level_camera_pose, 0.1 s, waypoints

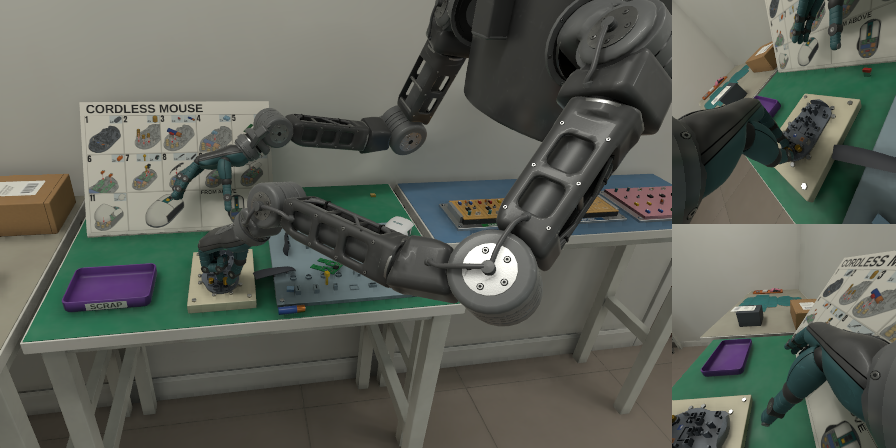R -265 489 926, -20 79 -57, -98 -14 15, 96, tips 15 -12 123, 21 106 124, 4 106 125, -13 107 122. L -180 546 730, -6 100 3, 93 7 -35, 0, tips 15 -37 125, 16 -58 126, 6 -44 69, -10 -41 61. Base. Camera 587, 2 50 87, 100 -5 0
R434622481480579443402486515096t500500500i500500500m500500500r500500500 L455637433494600503593507465000t500500500i500500500m500500500r500500500 B500500500

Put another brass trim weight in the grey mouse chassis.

R434622482480579443402486515096 L455636433493600502593507465000t501493498i501507498r500501501
